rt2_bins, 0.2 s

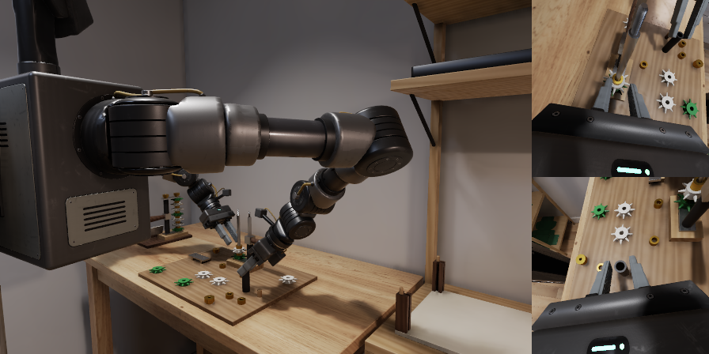R 455 -148 76, -7 70 -71, 100 9 -1, 31. L 603 15 93, -8 -70 -71, -99 11 -1, 29. Base. Camera -258 -667 418, 84 53 -11, 53 -84 -2

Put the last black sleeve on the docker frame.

0 128 128 115 128 128 128 183 110 133 122 128 127 156 101 128 128 128
